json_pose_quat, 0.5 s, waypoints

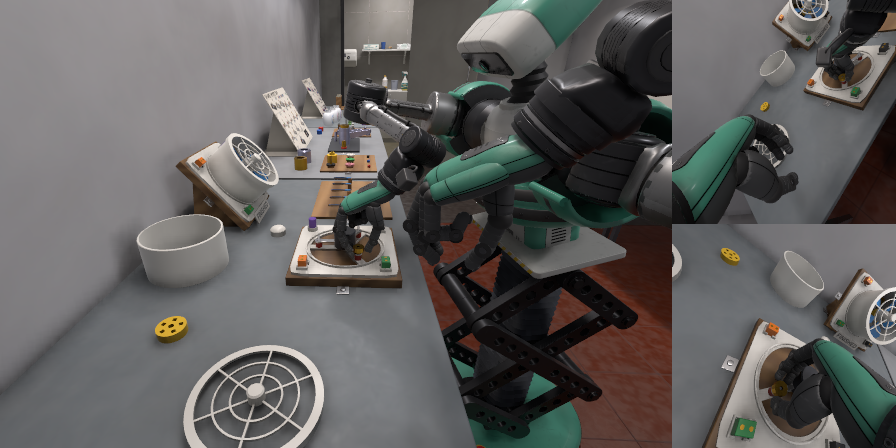R 421 80 908, 0 0 -100, 94 -34 0, 22, tips 14 28 124, 23 64 125, 6 65 125, -10 41 56, -22 42 51. L 366 357 1048, 0 -1 -100, -82 58 0, 24, tips 15 -27 124, 24 -67 125, 6 -66 125, -10 -41 66, -21 -39 60. Camera 523 656 1237, -9 -90 -43, -99 11 -1
{"right": {"position": [0.421, 0.080, 0.908], "rotation": [0.001, -0.820, -0.573, -0.002], "gripper": 0.022, "thumb": [0.014, 0.028, 0.124], "index": [0.023, 0.064, 0.125], "middle": [0.006, 0.065, 0.125], "ring": [-0.010, 0.041, 0.056], "little": [-0.022, 0.042, 0.051]}, "left": {"position": [0.366, 0.357, 1.048], "rotation": [0.004, 0.459, -0.889, 0.003], "gripper": 0.024, "thumb": [0.015, -0.027, 0.124], "index": [0.024, -0.067, 0.125], "middle": [0.006, -0.066, 0.125], "ring": [-0.010, -0.041, 0.066], "little": [-0.021, -0.039, 0.060]}}

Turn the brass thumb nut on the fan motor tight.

{"right": {"position": [0.420, 0.079, 0.906], "rotation": [0.006, -0.477, -0.879, -0.002], "gripper": 0.023, "thumb": [0.015, 0.028, 0.125], "index": [0.024, 0.066, 0.125], "middle": [0.006, 0.066, 0.125], "ring": [-0.010, 0.040, 0.063], "little": [-0.022, 0.040, 0.057]}, "left": {"middle": [0.006, -0.067, 0.125]}}
